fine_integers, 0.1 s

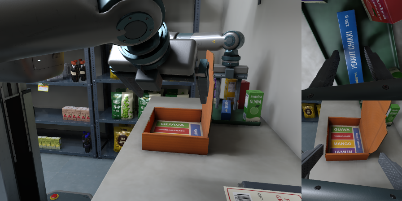R 609 -320 1049, 15 80 -58, 98 -18 0, 128. L 811 117 892, 0 0 -100, 98 -18 0, 58. Base. Camera 636 -774 1166, -14 95 -28, 99 15 0
60867,-32038,104878,-18254,-15141,-9336,12800,81121,11654,89242,-24100,-20122,-42,5774,0,0,0

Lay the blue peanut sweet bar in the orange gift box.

60872,-32033,104874,-18258,-15145,-9331,12800,81123,11623,89223,-24086,-20110,-37,3174,-3,9,-2
